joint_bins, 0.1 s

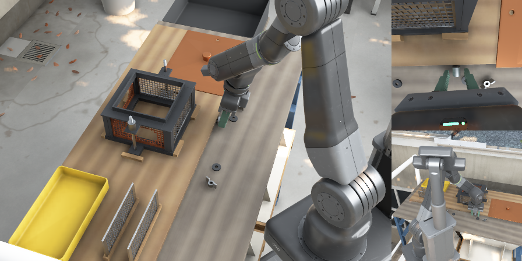R joints 83 32 103 11 36 -43, 72 -436 871, 13 -15 -98, -76 -66 0, 36. Torso joints 418. Camera 689 357 1894, -37 -57 -73, -83 55 -1

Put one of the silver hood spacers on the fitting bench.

128 129 128 128 127 128 83 128
